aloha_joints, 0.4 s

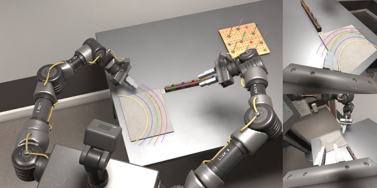R joints 119 36 -134 68 -21 82 -123, 597 -245 1088, -27 76 -59, 94 34 0, 26. L joints 79 16 -84 52 -62 34 -150, 634 45 851, -12 -75 -65, -99 16 0, 0. Torso joints 669. Base. Camera -308 -214 2483, 48 12 -87, 26 -96 2
[1.370, 0.284, -1.470, 0.900, -1.087, 0.594, -2.615, 0.00, 2.072, 0.620, -2.342, 1.185, -0.371, 1.425, -2.145, 0.23, 0.669, 0.000, 0.000, 0.000]

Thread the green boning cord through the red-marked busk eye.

[1.407, 0.441, -1.284, 1.262, -1.165, 0.504, -2.402, 0.00, 2.072, 0.620, -2.342, 1.186, -0.371, 1.424, -2.145, 0.23, 0.669, 0.000, 0.000, 0.000]
